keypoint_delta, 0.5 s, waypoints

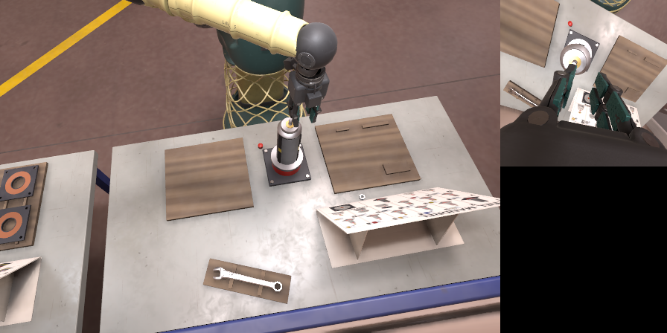R 100 667 492, -1 100 3, 97 0 25, 35. Base. Camera 993, -5 89 45, 100 6 0

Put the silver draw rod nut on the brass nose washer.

R593560457468489491418491558 B500500500
